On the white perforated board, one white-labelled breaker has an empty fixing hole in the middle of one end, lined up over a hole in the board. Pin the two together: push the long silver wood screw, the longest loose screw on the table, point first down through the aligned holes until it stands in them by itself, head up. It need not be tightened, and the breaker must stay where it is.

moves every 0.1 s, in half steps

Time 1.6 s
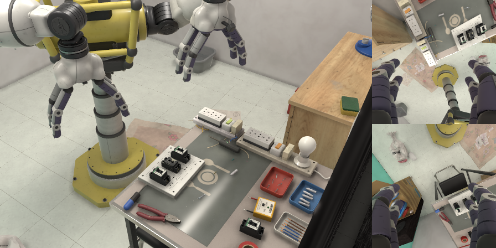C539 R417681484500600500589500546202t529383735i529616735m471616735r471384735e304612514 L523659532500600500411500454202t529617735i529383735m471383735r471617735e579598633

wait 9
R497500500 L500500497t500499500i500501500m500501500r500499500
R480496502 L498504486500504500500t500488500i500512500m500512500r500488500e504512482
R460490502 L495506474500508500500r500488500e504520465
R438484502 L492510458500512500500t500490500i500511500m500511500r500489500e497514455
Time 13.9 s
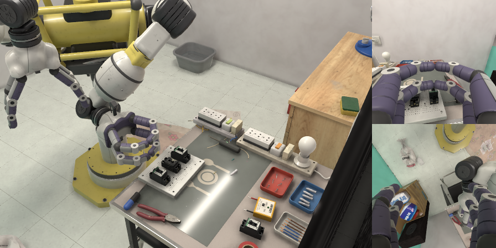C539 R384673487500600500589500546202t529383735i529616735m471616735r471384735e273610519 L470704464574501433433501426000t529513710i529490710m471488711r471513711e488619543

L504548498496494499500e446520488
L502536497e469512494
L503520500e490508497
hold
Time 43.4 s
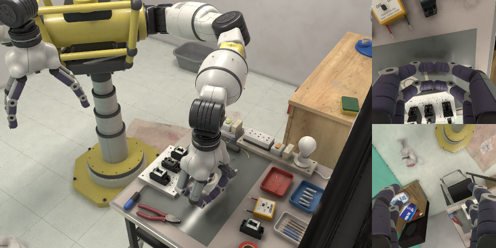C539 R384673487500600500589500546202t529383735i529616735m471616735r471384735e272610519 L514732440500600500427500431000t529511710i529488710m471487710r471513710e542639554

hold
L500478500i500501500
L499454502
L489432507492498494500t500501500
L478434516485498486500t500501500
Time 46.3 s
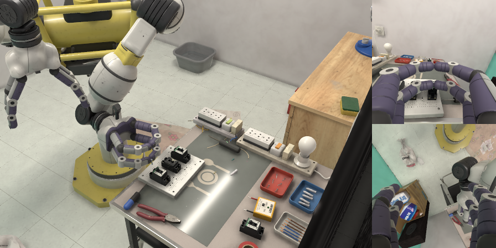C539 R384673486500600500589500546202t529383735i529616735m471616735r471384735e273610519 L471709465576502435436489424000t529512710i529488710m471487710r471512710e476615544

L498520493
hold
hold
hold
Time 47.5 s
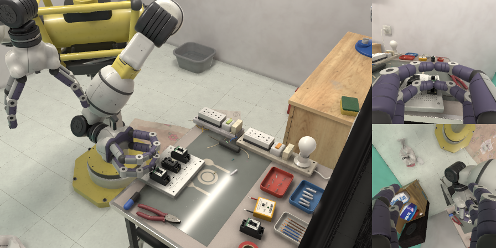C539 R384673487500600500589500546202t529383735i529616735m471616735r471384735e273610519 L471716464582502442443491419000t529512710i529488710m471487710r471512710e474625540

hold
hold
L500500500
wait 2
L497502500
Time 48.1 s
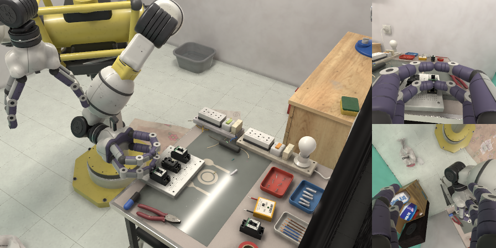C539 R384673487500600500589500546202t529383735i529616735m471616735r471384735e272610519 L471717463582502442443491419000t529512710i529488710m471487710r471512710e474626540

L497504500
hold
L500504500
hold
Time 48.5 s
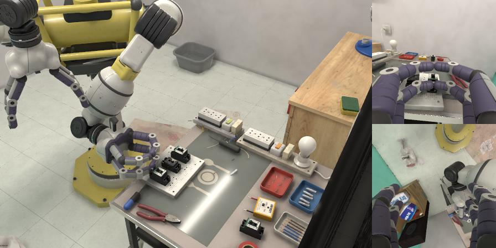C539 R384673487500600500589500546202t529383735i529616735m471616735r471384735e273610519 L471717463582502442443491419000t529512710i529488710m471487710r471512710e474626539

hold
hold
L501500498
hold
hold
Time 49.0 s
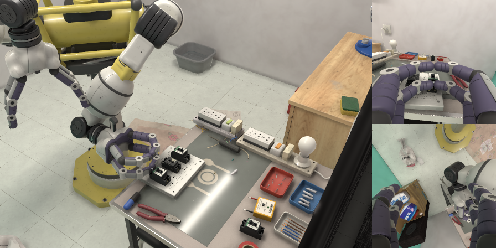C539 R384673487500600500589500546202t529383735i529616735m471616735r471384735e272610519 L471717463582502442443491419000t529512710i529488710m471487710r471512710e474626539

L500502500
hold
hold
L501502498
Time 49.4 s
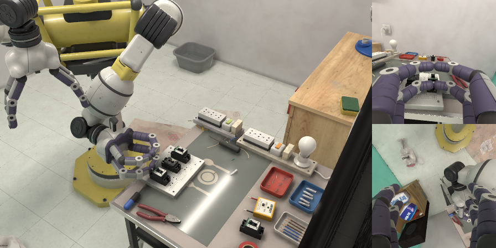C539 R384673487500600500589500546202t529383735i529616735m471616735r471384735e273610519 L471717463582502442443491419000t529512710i529488710m471487710r471512710e474627539

hold
L502502501t500501500i500499500m500501500r500499500
Lt500502500i500498500m500499500r500501500
Lt500503500i500497500m500498500r500503500
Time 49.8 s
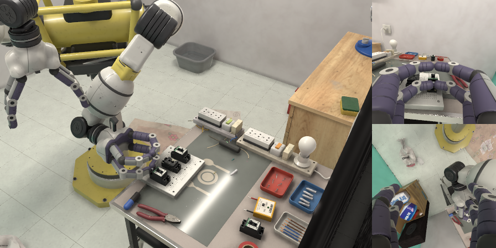C539 R384673487500600500589500546202t529383735i529616735m471616735r471384735e272610519 L471718463582502442443491419000t529513710i529487710m471487710r471513710e474626539

L502500501i500497501m500498501
Lm500497501
hold
Lm500497501
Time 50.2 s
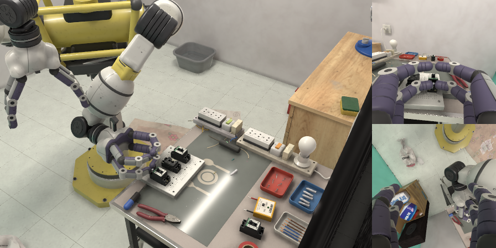C539 R384673487500600500589500546202t529383735i529616735m471616735r471384735e273610519 L471717464582502442443491419005t529515710i529484711m471485710r471515710e474626539

hold
hold
Lm500499502
hold
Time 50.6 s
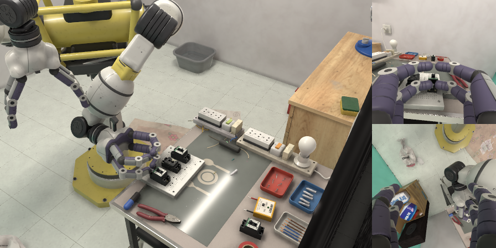C539 R384673487500600500589500546202t529383735i529616735m471616735r471384735e273610519 L471717464582502442443491419005t529515710i529484711m471484710r471515710e474626539

hold
hold
hold
hold
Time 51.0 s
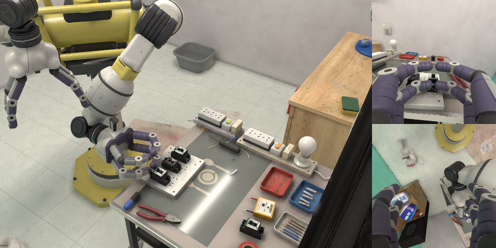C539 R384673487500600500589500546202t529383735i529616735m471616735r471384735e273610519 L471717464582502442443491419005t529515710i529484711m471484711r471515710e474626539

Lm500499500
hold
hold
hold
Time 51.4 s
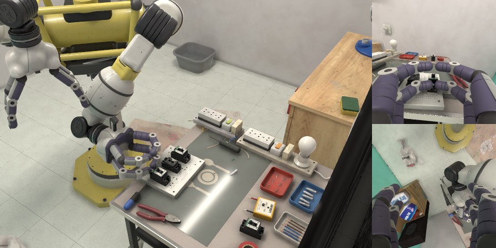C539 R384673487500600500589500546202t529383735i529616735m471616735r471384735e273610519 L471717464582502442443491419005t529515710i529484711m471484711r471515710e474626539

L500498500
L500494500500502500500
L498492496500504500500
L495492494500504500500
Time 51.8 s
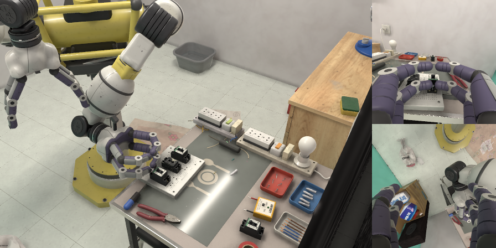C539 R384673487500600500589500546202t529383735i529616735m471616735r471384735e272610519 L471716463581502441442491419005t529515710i529484711m471484711r471515710e474625540

L493498489500504500500m500501500
L491500488
L493500492
hold
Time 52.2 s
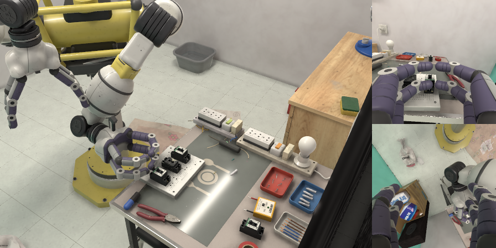C539 R384673487500600500589500546202t529383735i529616735m471616735r471384735e273610519 L469716461580502440440491420005t529515710i529484711m471485711r471515710e473625540

L500500500
hold
hold
L500492503500504500500t500510501i500491500m500490500r500510501
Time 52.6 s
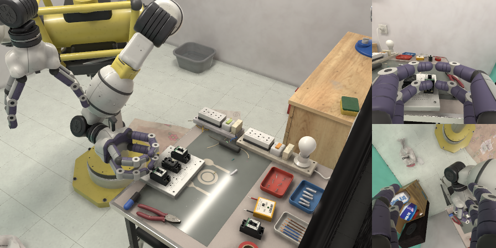C539 R384673487500600500589500546202t529383735i529616735m471616735r471384735e273610519 L469716461580502440440491420005t529515710i529484711m471485711r471515710e474625540

L498482506500508500500t500521502i500480500m500480500r500520501
L495468516500512500500t500518501r500518500
L489458524500516500500t500509500
L482446536500518500500t500502499
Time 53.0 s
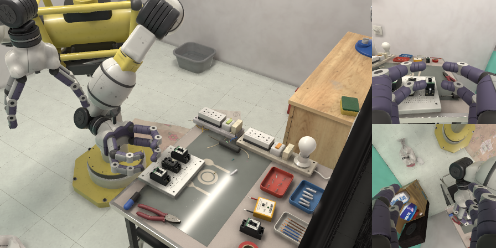C539 R384673487500600500589500546202t529383735i529616735m471616735r471384735e272610519 L468710464574502433433491426044t529535711i529466711m471466711r471534711e476617543

L477440543500520500500
L478446541500516500500
L480454535498512499500
L486468525498506499500
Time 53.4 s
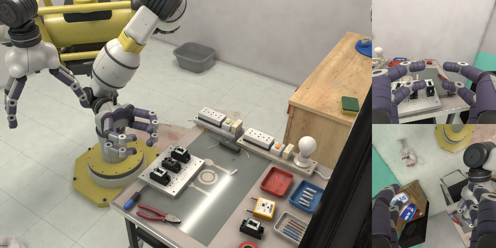C539 R384673487500600500589500546202t529383735i529616735m471616735r471384735e272610519 L463699472564502423424491436045t529535711i529465711m471465711r471535711e480605550

L491478515498504499500
L497488508
hold
hold
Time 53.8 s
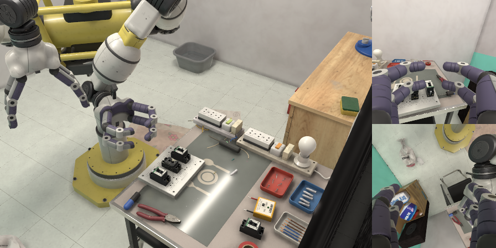C539 R384673487500600500589500546202t529383735i529616735m471616735r471384735e272610519 L461696474563502422422491438045t529535711i529465711m471465711r471535711e481602551

L500500500500500500500
hold
hold
hold
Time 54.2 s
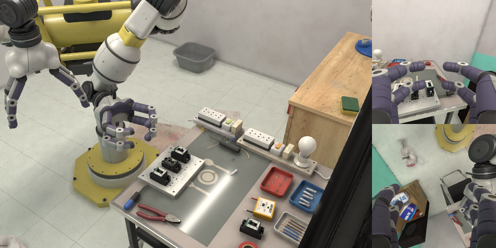C539 R384673487500600500589500546202t529383735i529616735m471616735r471384735e273610519 L461696474562502422422491438045t529535711i529465711m471465711r471535711e481602551

hold
hold
hold
hold
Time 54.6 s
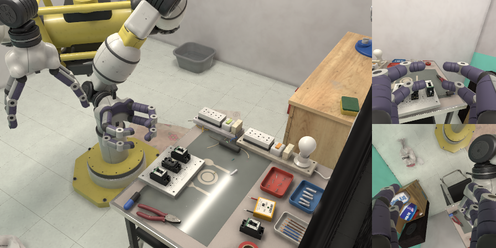C539 R384673487500600500589500546202t529383735i529616735m471616735r471384735e273610519 L461696474563502422422491438045t529535711i529465711m471465711r471535711e481602551

hold
hold
hold
hold
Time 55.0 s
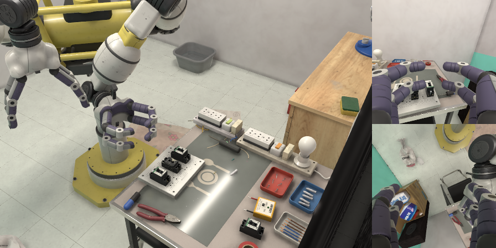C539 R384673487500600500589500546202t529383735i529616735m471616735r471384735e273610519 L461696474563502422422491438045t529535711i529465711m471465711r471535711e481602551

done
